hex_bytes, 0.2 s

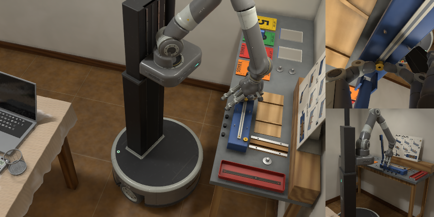R 450 1424 1369, -5 98 17, -97 -1 -26, 15, tips 0 -21 157, 30 113 166, 0 18 159, -30 112 168. Base. Camera 1495, 2 74 67, 100 -2 0

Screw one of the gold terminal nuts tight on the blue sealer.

7F67FF8018EA7F7D5AFF38008008008007BF8238008008008007C381C800800800
